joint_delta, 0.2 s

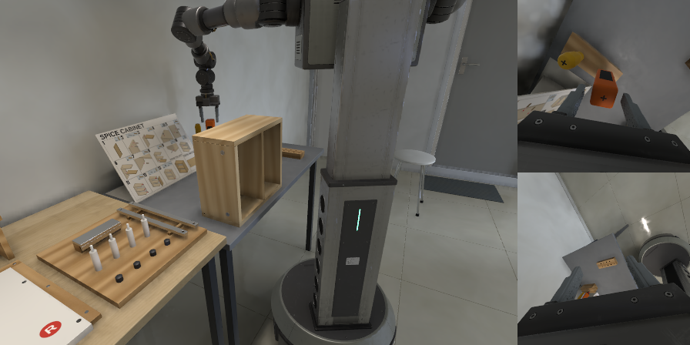R joints 113 47 -106 121 -61 1 31, 521 -221 1226, 30 30 -91, -64 -64 -42, 80. L joints 87 60 -122 79 -56 5 -74, 476 552 964, 0 0 -100, -9 -100 0, 66. Torso joints 921. Base. Camera -927 333 1279, 91 -1 -40, -3 -100 -3

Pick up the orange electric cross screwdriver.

R500501500501500500500500 L450481501465545500491500 B500500500
